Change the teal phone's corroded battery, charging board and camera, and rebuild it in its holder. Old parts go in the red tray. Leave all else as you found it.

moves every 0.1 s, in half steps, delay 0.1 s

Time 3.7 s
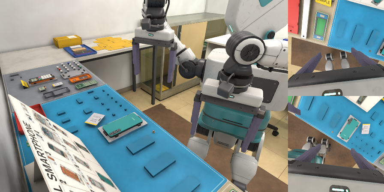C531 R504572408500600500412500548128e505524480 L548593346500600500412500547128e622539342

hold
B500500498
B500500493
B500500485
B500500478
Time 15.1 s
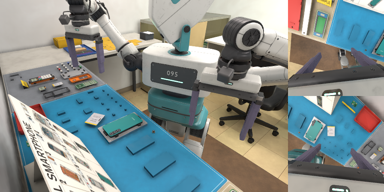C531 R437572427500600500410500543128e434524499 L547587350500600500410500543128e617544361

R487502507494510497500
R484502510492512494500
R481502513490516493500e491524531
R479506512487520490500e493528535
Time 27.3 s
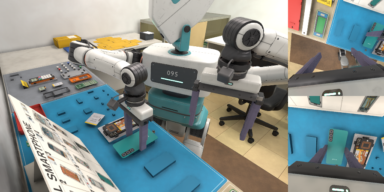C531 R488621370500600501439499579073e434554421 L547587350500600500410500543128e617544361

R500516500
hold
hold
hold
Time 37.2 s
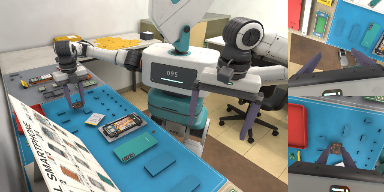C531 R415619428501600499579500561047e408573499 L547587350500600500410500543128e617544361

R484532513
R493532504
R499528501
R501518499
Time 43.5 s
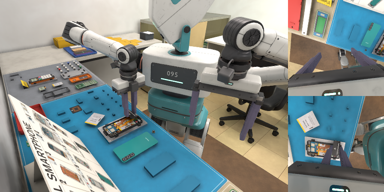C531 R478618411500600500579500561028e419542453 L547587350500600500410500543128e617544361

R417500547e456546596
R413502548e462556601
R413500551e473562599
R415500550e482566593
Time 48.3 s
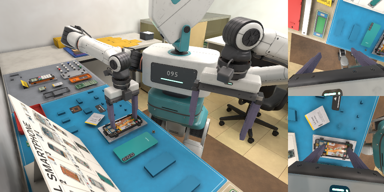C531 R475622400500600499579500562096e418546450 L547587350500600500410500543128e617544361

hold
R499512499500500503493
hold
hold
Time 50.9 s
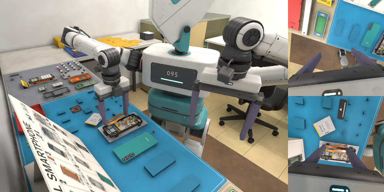C531 R463618401501600500579500562091e414549459 L547587350500600500410500543128e617544361

R397498511
R397500511
R397500511
R402500512500502503500
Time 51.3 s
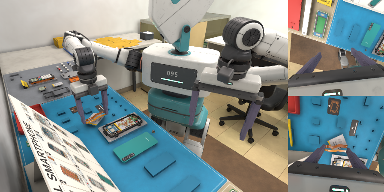C531 R441618404501600500579499562091e408556472 L547587350500600500410500543128e617544361

R418504510e495516530
R436510506
R460520502
R482532501
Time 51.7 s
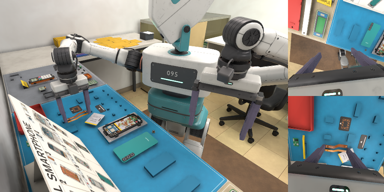C531 R422619406501600499579500561091e407561479 L547587350500600500410500543128e617544361

R492532500
R500528500
R500516500
R500504500
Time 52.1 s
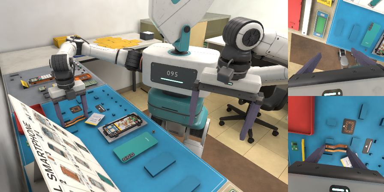C531 R420626406500600500579500561091e406564480 L547587350500600500410500543128e617544361

hold
hold
R500502500500500500510
R500502500500500500505
hold
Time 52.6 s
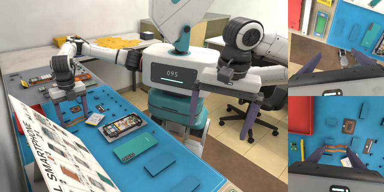C531 R420626406500600500579500561093e406564480 L547587350500600500410500543128e617544361

hold
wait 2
R500494500
R500484500
R507470499500500500484
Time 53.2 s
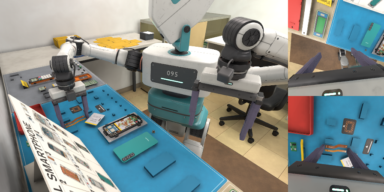C531 R420626406500600500579500561096e406564480 L547587350500600500410500543128e617544361

R517460497
R534466495
R559482492e507474479
R579494490
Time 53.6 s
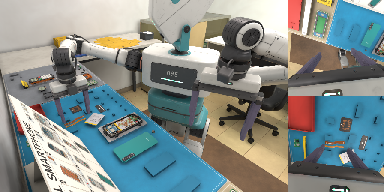C531 R424619406500600500579500561096e407561479 L547587350500600500410500543128e617544361

R591500487
R596502487
R598502488
R596502487e522464445
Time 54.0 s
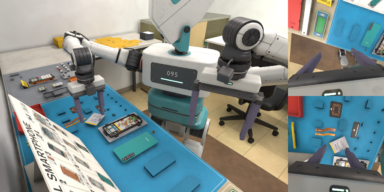C531 R443618403499600500579501561080e409555470 L547587350500600500410500543128e617544361

R596502487e528462442
R592502488e529468441
R584502488e529474444
R567502491e526480455
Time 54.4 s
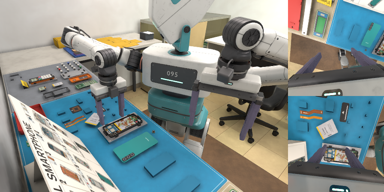C531 R464619401499600500579501561080e415547457 L547587350500600500410500543128e617544361

R542502495
R523500497
hold
R501500499
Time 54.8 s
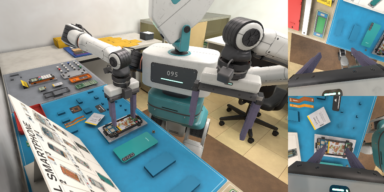C531 R475619399500600500579500561080e419544449 L547587350500600500410500543128e617544361

hold
hold
R500512500
R500524500500498500500
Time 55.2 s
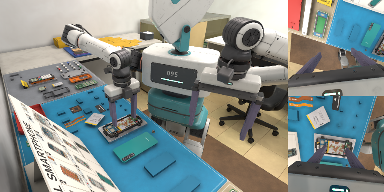C531 R475619399500600500579500561080e419544449 L547587350500600500410500543128e617544361

R499518499
hold
hold
R500500500500500500486
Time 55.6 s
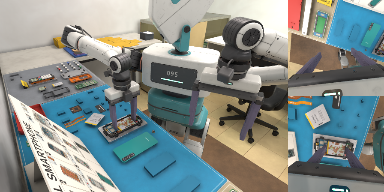C531 R475622399500600500579500562080e419545448 L547587350500600500410500543128e617544361

hold
hold
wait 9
R500494500500500500490
R500488500
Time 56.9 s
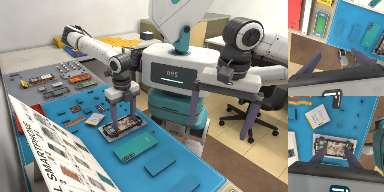C531 R475622399500600500579500562074e419545448 L547587350500600500410500543128e617544361

R500480500
R500478500
R500490500
hold
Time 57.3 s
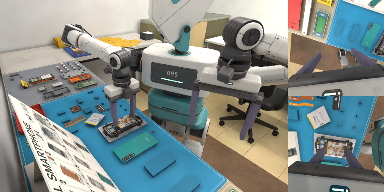C531 R475619399500600500579500562074e419544449 L547587350500600500410500543128e617544361

hold
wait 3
R486500503500496500500
R469500505500490500500
R443500508500480500500
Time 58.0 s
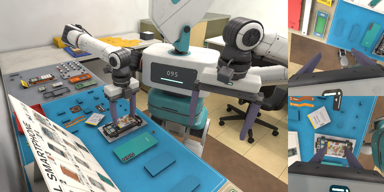C531 R474619399500600500578500563074e419544450 L547587350500600500410500543128e617544361

R421498510500472500500e468528556
R406498513500468500500e468532565
R398500513501466501500e470538563
R395500516501464501500e475538561
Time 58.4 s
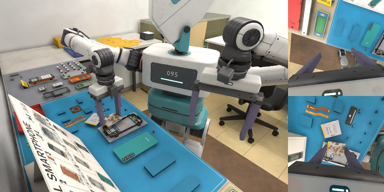C531 R458618401501600499564500576074e412551462 L547587350500600500410500543128e617544361

R394500514500464503500e481536558
R394498514500464503500e487532552
R395498516501462501500e491528542
R397498514500462503500e494524537
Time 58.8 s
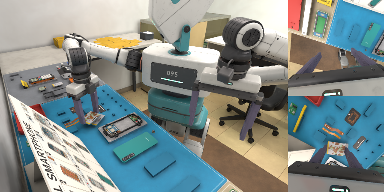C531 R434618405501600500541500591074e407559475 L547587350500600500410500543128e617544361

R395500513500464503500e495522530
R395500513500464503500e497518523
R395498513500462503500e498512516
R395498513500462503500e500506508
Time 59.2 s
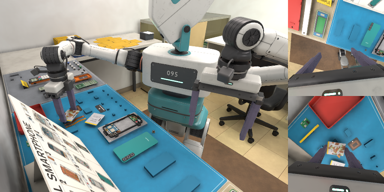C531 R411618408501600500514500599074e406565482 L547587350500600500410500543128e617544361

R395498513500464500500
R395498513499464501500
R395498513500462503500
R401498510500464503500
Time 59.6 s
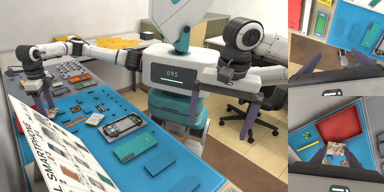C531 R388618411501600500486501599074e406566483 L547587350500600500410500543128e617544361

R412496507500470503500
R438498505500478503500
R462498501500486503500
R482498498500492503500
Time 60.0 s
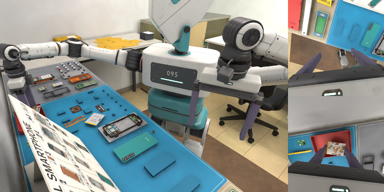C531 R369618414501600500464500593074e406566477 L547587350500600500410500543128e617544361

R494498497
R500498497499500501500
hold
hold
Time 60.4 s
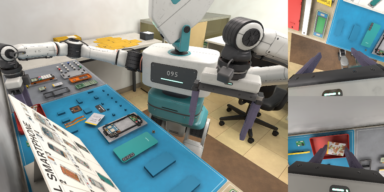C531 R367618414500600500461500592074e406565476 L547587350500600500410500543128e617544361

R503510500
R504522501500502500500
R503526500
R501524499
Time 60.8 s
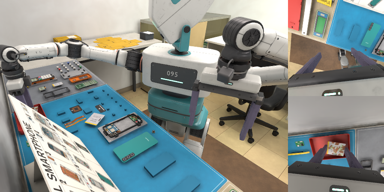C531 R367620414500600500462500592074e406566477 L547587350500600500410500543128e617544361

R500520500
R500514500
hold
hold
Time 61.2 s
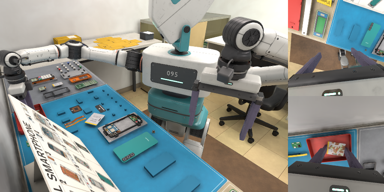C531 R367625414500600500462500592074e405568478 L547587350500600500410500543128e617544361

R500500500
hold
R500500500500500500510
R500500500500500500505
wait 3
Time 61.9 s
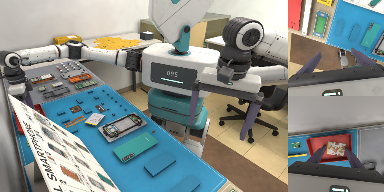C531 R367625414500600500462500592084e405568478 L547587350500600500410500543128e617544361

hold
R500498500
R500488500
R500474500500500500460
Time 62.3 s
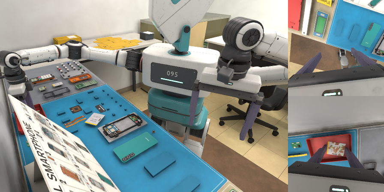C531 R367625414500600500462500592079e405568478 L547587350500600500410500543128e617544361

R508464500500500500460
R523464500500498500473e503482506
R547478499500496500500
R572492499500496500500
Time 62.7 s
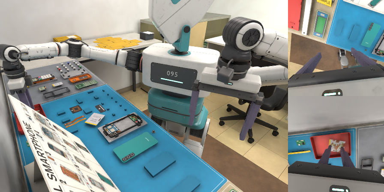C531 R370618414500600500461500592039e406565478 L547587350500600500410500543128e617544361

R591500498500494500500
R602500498499492501500
R606500497500494500500
R608500498500494500500
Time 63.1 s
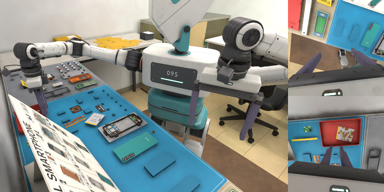C531 R388617414498600499457500590030e406567485 L547587350500600500410500543128e617544361

R606500500500492500500
R605500498499492499500e503488500
R606500497500492497500
R608500498500494497500
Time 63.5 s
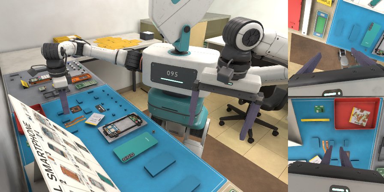C531 R412617413497600498452500588030e406567487 L547587350500600500410500543128e617544361

R609502497499494499500
R608500496500492500500
R606500497500492500500
R606500497499492499500e509462455
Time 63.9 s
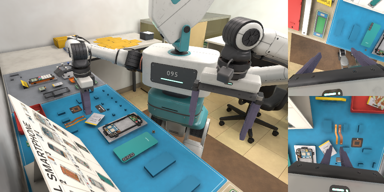C531 R435617413496600498447500585030e407562481 L547587350500600500410500543128e617544361

R609502497500492497500
R609500497500494497500
R606500497499494499500
R602500496499492499500e535452427
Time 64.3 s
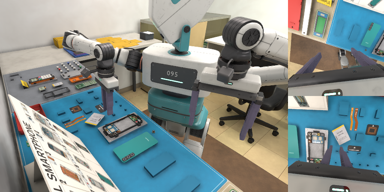C531 R458617413496600497443500582030e410553469 L547587350500600500410500543128e617544361

R586500497
R565502498500496497500
R538508499
R516512499
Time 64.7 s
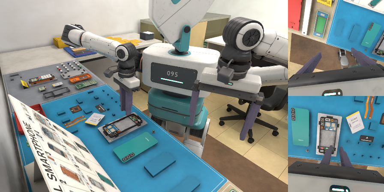C531 R477617412495600497440500580030e417545455 L547587350500600500410500543128e617544361

R504508499
hold
hold
R500508500
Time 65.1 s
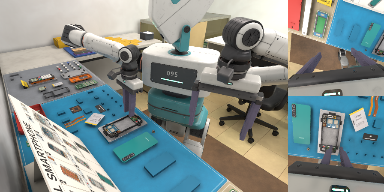C531 R479619412496600497439500579030e417545453 L547587350500600500410500543128e617544361

R500514500
R499514499
R500512500
R500508503
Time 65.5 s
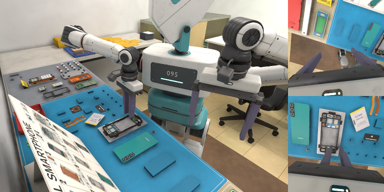C531 R479621412496600497439500579030e417546452 L547587350500600500410500543128e617544361

R500504506
R503502506
R507500507
R508500509
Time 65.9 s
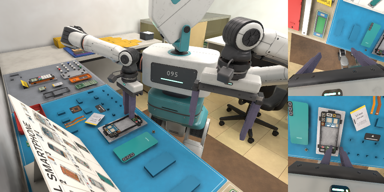C531 R479622413496600496439501579030e417546452 L547587350500600500410500543128e617544361

R507500507
hold
hold
hold
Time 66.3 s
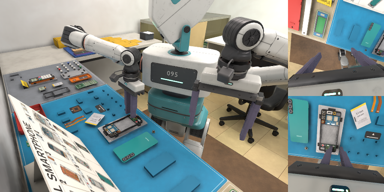C531 R480622414496600496439501579031e417546452 L547587350500600500410500543128e617544361

R499500499501480501500
R497502494501460501500e497506497
R497502491500454500500
R497500491500458500500
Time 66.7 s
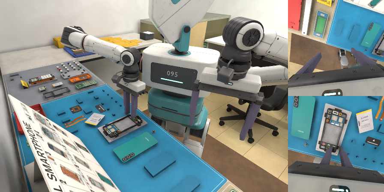C531 R480622413497600496425500566031e417546452 L547587350500600500410500543128e617544361

R499498496501474501500
R500494500500490500500
R501490501
R501488501
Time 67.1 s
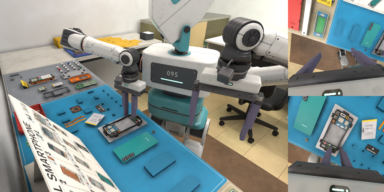C531 R480622412497600495416500554031e416548451 L547587350500600500410500543128e617544361

hold
R500496500
hold
hold
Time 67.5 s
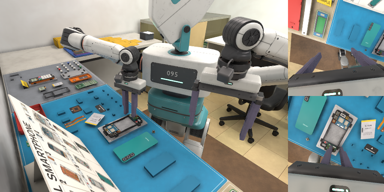C531 R480621412497600495416500554030e416548452 L547587350500600500410500543128e617544361

R496500501
R491500506
R493502504
R497502503
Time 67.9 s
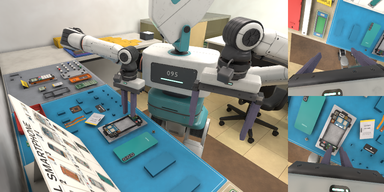C531 R479621413497600495416500554030e415548453 L547587350500600500410500543128e617544361

R499502501
hold
hold
R500500500501500501470
hold
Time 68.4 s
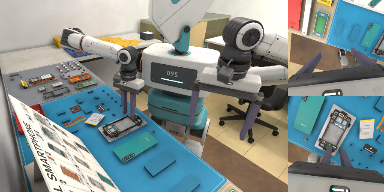C531 R478621413497600495416500554030e415549454 L547587350500600500410500543128e617544361

R501500499500500500500
hold
R500500500
hold
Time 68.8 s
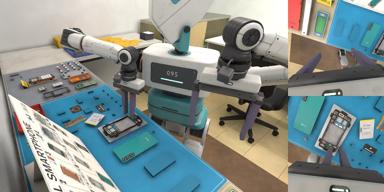C531 R478621413497600496416500554013e415549453 L547587350500600500410500543128e617544361

hold
hold
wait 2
R500490500
R494480500500504500500
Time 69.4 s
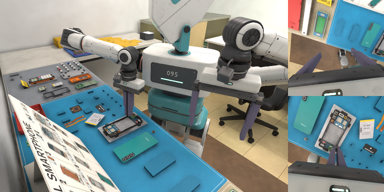C531 R478621413497600496416500553006e415549453 L547587350500600500410500543128e617544361

R477480497500514500500
R456486495501524499500e485506539
R432494491500538497500e480516553
R414498489500550500500
